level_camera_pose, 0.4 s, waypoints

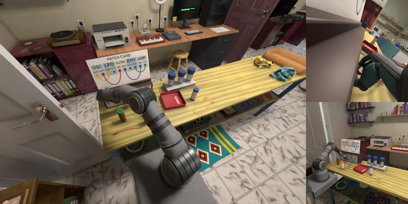R -171 625 521, 5 95 30, 97 -12 23, 2, tips 15 28 90, 16 47 92, 5 38 53. Base. Camera 669, 0 77 64, 100 0 0
R457656380505595530597488523002t500500500i500500500m500500500 B500500500

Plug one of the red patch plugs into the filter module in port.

R456656381504595531596488527000t503517490i502485490
